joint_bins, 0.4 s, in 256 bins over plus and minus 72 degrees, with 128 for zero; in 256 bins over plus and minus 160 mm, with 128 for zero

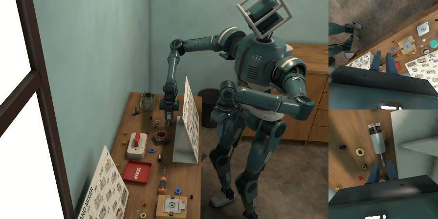R joints 67 52 -99 99 -110 68 -2, 416 -257 64, -1 -2 -100, -82 58 0, 22. L joints 98 52 -85 88 -85 102 138, 500 296 371, 0 -1 -100, 98 18 0, 16. Torso joints 477. Base. Camera 1304 1165 1275, -43 -71 -56, -86 50 2

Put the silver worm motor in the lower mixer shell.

128 128 128 128 128 128 128 50 128 128 128 128 128 128 128 38 128 128 128 128
